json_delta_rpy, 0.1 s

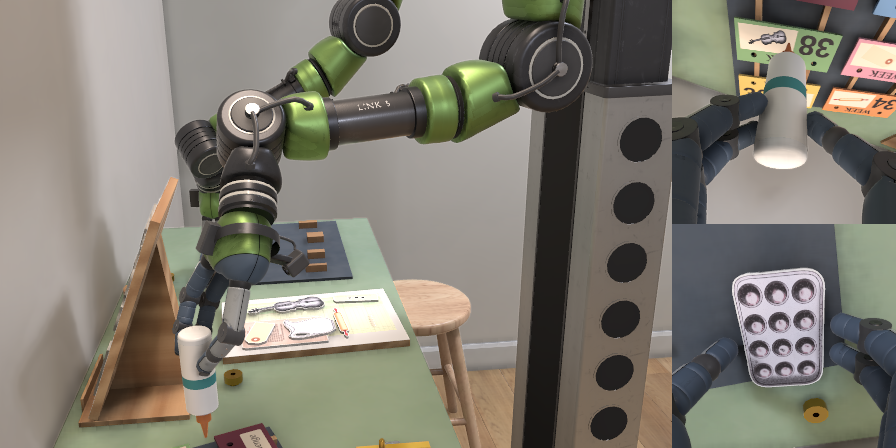R 482 -235 39, 0 0 -100, 19 98 0, 65, tips 0 -42 145, 12 40 147, -12 40 147. L 493 366 173, 41 14 -90, -33 94 0, 25, tips 0 22 145, 12 -20 147, -12 -21 147. Base. Camera 447 1049 540, -13 -93 -33, -99 15 -2

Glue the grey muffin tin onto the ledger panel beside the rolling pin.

{"right": {"grip": 0.52}, "left": {"grip": 0.08}}
